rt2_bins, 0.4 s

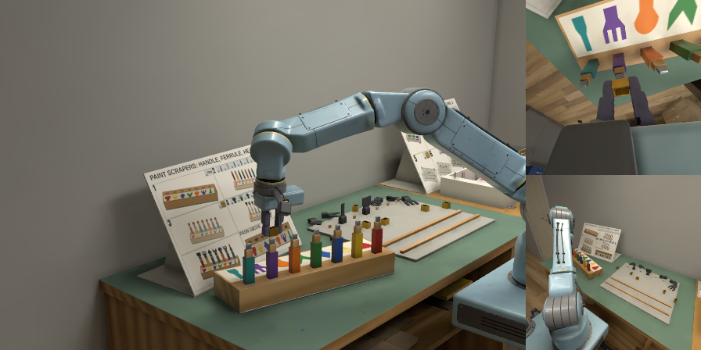R 468 517 1019, 9 -3 -100, -27 -96 0, 20. Base. Camera -519 1579 1526, 66 -70 -26, -73 -69 0

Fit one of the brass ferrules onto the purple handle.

0 128 128 121 129 129 127 255 128 128 128
